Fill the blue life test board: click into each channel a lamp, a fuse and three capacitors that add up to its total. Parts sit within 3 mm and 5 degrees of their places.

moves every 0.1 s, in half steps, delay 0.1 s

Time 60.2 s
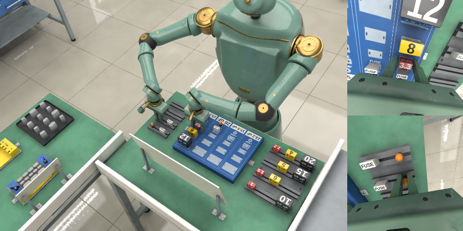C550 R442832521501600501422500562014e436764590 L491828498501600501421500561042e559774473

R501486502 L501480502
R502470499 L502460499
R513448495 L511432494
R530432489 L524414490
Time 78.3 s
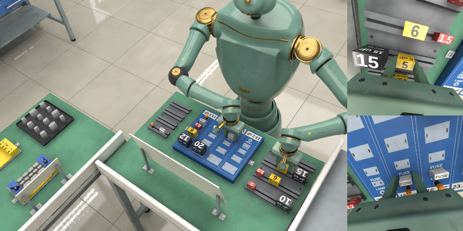C550 R527829481501600502422500562040e473768528 L579829438501600502421500561041e647769459

R501482502 L500488500
R498462501 L497474504
R487440505 L481464512
R470430511 L459462521
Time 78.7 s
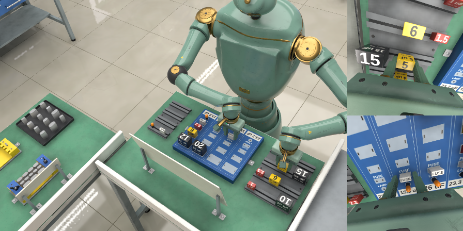C550 R526823481501600502422500562040e473765527 L579825438501600502421500561041e647768458

R441450520e446472531 L432470534
R410476527e431492550 L412480544
R388498532e425504567 L402488550
R378506535e425506576 L402494550
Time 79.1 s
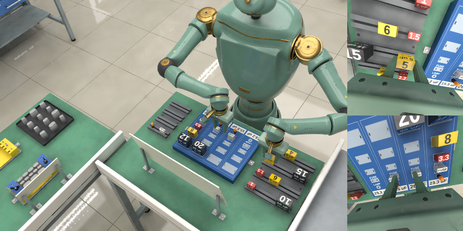C550 R512815485501600501422500562040e462759533 L563820446501600501421500561041e637769454

R377510538e430508582 L402496550
R380510538500500500486e440508584 L405498550
R377508538e449506583 L403496551
R379508537e457506581 L403496551
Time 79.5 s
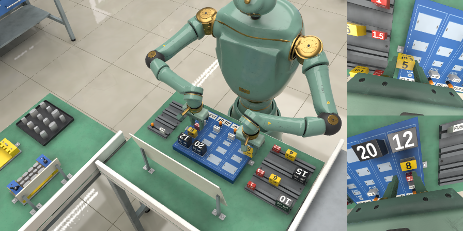C550 R486816493502600501422501562026e447760550 L542819456502600501421501561041e616772450

R377510538 L402496550
R379510537 L404496549
R380510538 L404498549e401504527
R382510538 L405498548e403504535
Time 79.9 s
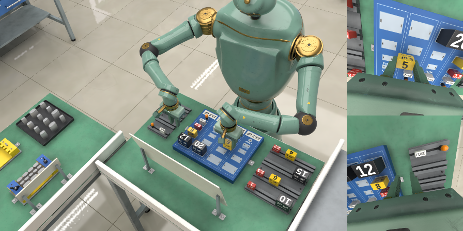C550 R460819501502600501422501562026e439761567 L521819466502600501421501561041e594771452

R385516536 L409500546e411502538
R394520531 L419502543e421500539
R424524524 L443506530
R457522513 L466508518
